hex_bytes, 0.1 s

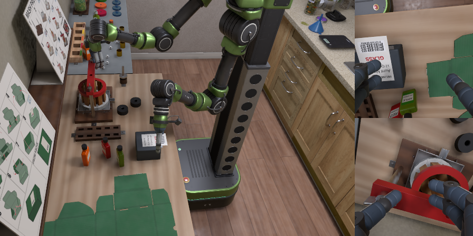R -331 947 1344, 0 100 0, 55 0 -83, 36, tips 0 -26 145, 12 28 146, -12 28 146. L 11 993 884, 0 100 0, -2 0 -100, 90, tips 0 54 146, 12 -53 147, -12 -52 146. Base. Camera 1170, 6 69 72, 100 -9 0

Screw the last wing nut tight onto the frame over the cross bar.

800800800800800800B4E8007EC80780080080080080080080080080080080080048A800800800800800800800800800800800800
